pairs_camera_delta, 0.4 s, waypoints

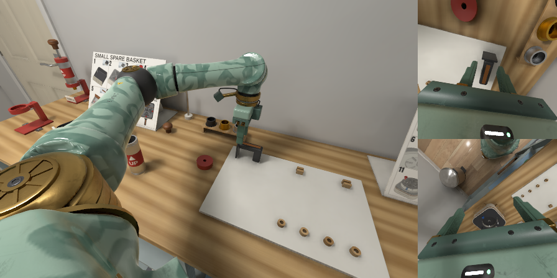R 340 141 -19, 0 80 61, -62 -47 62, 110. L 110 -11 589, 0 80 60, 40 -55 73, 44. Base. Head 52 37. Camera 450, 0 -80 -61

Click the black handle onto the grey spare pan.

R: position x=+0 y=+0 z=+0 | L: position x=+11 y=+24 z=+19 rotation rx=+0.0 ry=+0.7 rz=+0.0 | base forward=+0 left=+0 turn_left=+0.0
